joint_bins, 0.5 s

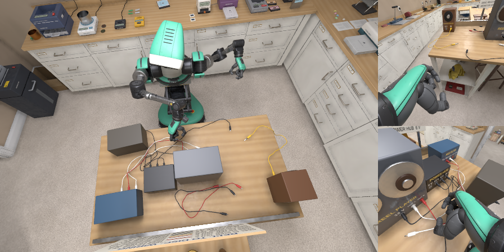R joints 134 4 -94 60 77 -95 126, 687 25 139, 31 34 -89, 45 -88 -18, 14, tips 17 27 107, 17 68 108, 7 43 74, -10 40 66, -21 39 59. L joints 141 143 -63 133 110 -97 39, 250 449 125, 26 -41 -87, -82 -57 3, 17, tips 17 -24 106, 17 -69 108, 6 -43 74, -10 -40 66, -22 -39 60. Torso joints 100. Base. Camera 1071 91 1110, -43 -1 -90, 10 99 -5

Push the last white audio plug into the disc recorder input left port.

128 128 128 128 128 128 128 39 128 128 128 128 128 128 128 128 128 128 128 128 128 128 128 128 128 128 128 128 128 128 45 128 128 128 128 128 128 128 128 128 128 128 128 128 128 128 128 118 142 128
